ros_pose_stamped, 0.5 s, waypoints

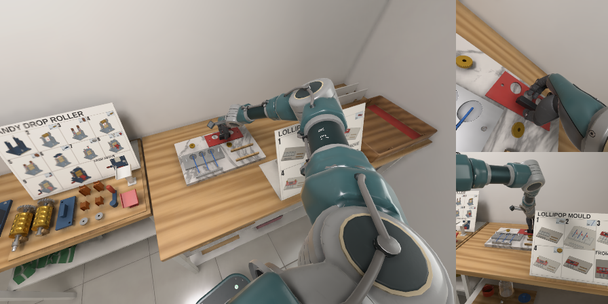R 656 -388 53, 0 -2 -100, 98 -20 1, 32, tips 15 23 124, 24 70 125, 6 70 125, -10 40 66, -21 39 60. Base. Head -34 51. Camera 118 -48 700, 52 -35 -78, -56 -83 0
pose: {position: {x: 0.6556, y: -0.3881, z: 0.0533}, orientation: {x: 0.773, y: 0.634, z: -0.003, w: 0.007}}
gripper: {position: 0.0319}
thumb: {thumb_x: 0.0152, thumb_y: 0.0235, thumb_z: 0.1244}
index: {index_x: 0.0236, index_y: 0.0703, index_z: 0.1254}
middle: {middle_x: 0.0059, middle_y: 0.0703, middle_z: 0.1253}
ring: {ring_x: -0.0101, ring_y: 0.0401, ring_z: 0.0663}
little: {little_x: -0.0211, little_y: 0.0389, little_z: 0.0597}
base: {forward: 0.0000, left: 0.0000, turn_left: 0.000}
head: {pan: -0.595, tilt: 0.889}

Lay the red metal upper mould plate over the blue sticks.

pose: {position: {x: 0.6555, y: -0.3893, z: 0.0444}, orientation: {x: 0.774, y: 0.633, z: -0.003, w: 0.008}}
gripper: {position: 0.0322}
thumb: {thumb_x: 0.0153, thumb_y: 0.0233, thumb_z: 0.1244}
index: {index_x: 0.0236, index_y: 0.0705, index_z: 0.1255}
middle: {middle_x: 0.0059, middle_y: 0.0705, middle_z: 0.1254}
ring: {ring_x: -0.0107, ring_y: 0.0402, ring_z: 0.0658}
little: {little_x: -0.0209, little_y: 0.0390, little_z: 0.0602}
